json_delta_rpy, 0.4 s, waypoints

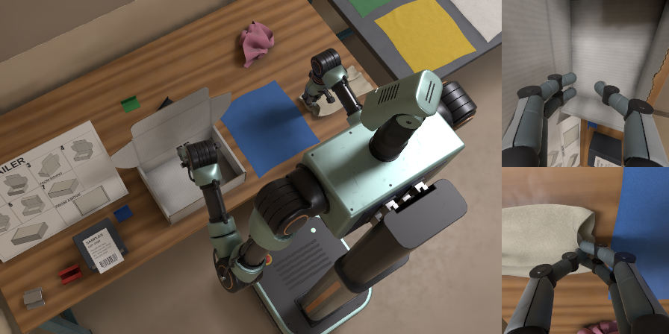R 440 -203 841, 0 1 -100, -1 100 1, 0, tips 0 -7 145, 12 1 145, -12 -2 145. L 418 288 948, 34 0 -94, -94 1 -34, 24, tips 0 21 146, 12 -20 147, -12 -20 147. Base. Camera -160 546 2476, 28 -25 -93, -54 -84 6

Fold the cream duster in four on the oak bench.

{"right": {"position": {"x": 0.3, "y": 0.7, "z": -1.8}, "rotation": {"roll": -0.3, "pitch": 0.4, "yaw": 0.0}, "thumb": {"thumb_x": 0.0, "thumb_y": 11.1, "thumb_z": -5.6}, "index": {"index_x": 0.0, "index_y": -7.8, "index_z": -3.8}, "middle": {"middle_x": 0.0, "middle_y": -7.0, "middle_z": -3.6}}, "left": {"position": {"x": 0.2, "y": -0.2, "z": -0.2}, "thumb": {"thumb_x": 0.0, "thumb_y": 0.0, "thumb_z": 0.1}, "index": {"index_x": 0.0, "index_y": 0.1, "index_z": 0.0}, "middle": {"middle_x": 0.0, "middle_y": 0.1, "middle_z": 0.0}}, "base": {"forward": 0.0, "left": -0.2, "turn_left": 0.0}}
